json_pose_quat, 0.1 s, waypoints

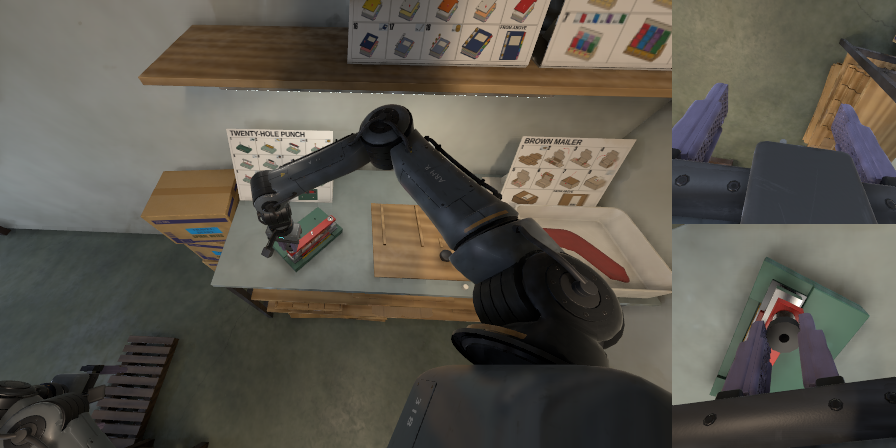R 523 -246 126, 0 0 -100, 89 45 0, 27. L 604 303 151, 0 0 -100, 58 -82 0, 94. Base. Camera 200 -57 810, 30 -44 -85, -82 -57 0
{"right": {"position": [0.523, -0.246, 0.126], "rotation": [0.002, 0.526, 0.851, -0.001], "gripper": 0.027}, "left": {"position": [0.604, 0.303, 0.151], "rotation": [0.001, -0.953, -0.302, -0.001], "gripper": 0.094}, "base": [0.000, 0.000, 0.000]}

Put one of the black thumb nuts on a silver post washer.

{"right": {"position": [0.523, -0.246, 0.116], "rotation": [-0.002, 0.528, 0.849, 0.001], "gripper": 0.001}, "left": {"position": [0.603, 0.303, 0.152]}}
